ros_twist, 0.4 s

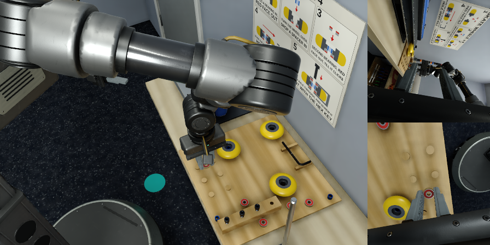R 279 -416 791, 0 0 -100, -79 61 0, 21. L 409 -39 882, 13 -99 0, -1 0 100, 46. Camera -185 -747 1605, 52 43 -74, 51 -85 -13

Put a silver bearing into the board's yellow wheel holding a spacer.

right_twist: {linear: {x: 0.155, y: -0.044, z: 0.013}, angular: {x: 0.00, y: 0.00, z: 0.00}}
right_gripper: {position: 0.000}
left_twist: {linear: {x: 0.000, y: 0.000, z: 0.000}, angular: {x: 0.00, y: 0.00, z: 0.00}}
left_gripper: {position: 0.046}
